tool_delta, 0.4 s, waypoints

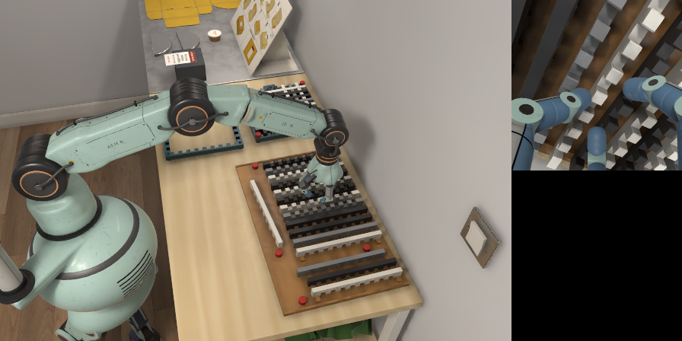R 183 1024 889, 0 100 1, -26 -1 97, 38, tips 0 -14 147, 29 17 147, -29 17 147. Base. Camera 1073, 0 72 69, 100 0 0

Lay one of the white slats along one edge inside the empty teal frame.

R501500513500500500501t500500500i500500500m500500500 B500500500
